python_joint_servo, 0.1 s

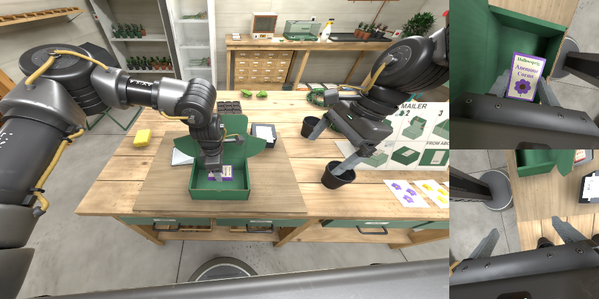R joints 145 54 -118 134 -67 37 84, 370 -287 287, 0 21 -98, 100 0 0, 110. L joints 104 5 -101 107 -68 9 99, 439 -11 124, -1 -14 -99, -100 9 0, 56. Torso joints 745. Base. Camera 129 -6 580, 68 -5 -74, -7 -100 0
right.servo_j([2.529, 0.934, -2.062, 2.347, -1.174, 0.637, 1.460])
right.gripper.move(0.110)
left.servo_j([1.814, 0.082, -1.770, 1.873, -1.189, 0.156, 1.722])
left.gripper.move(0.056)
torso.move(0.745)
base.move(0.000, 0.000, 0.000)

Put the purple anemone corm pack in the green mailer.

right.servo_j([2.528, 0.935, -2.063, 2.347, -1.174, 0.636, 1.459])
left.servo_j([1.750, 0.069, -1.825, 1.852, -1.151, 0.085, 1.698])
left.gripper.move(0.048)
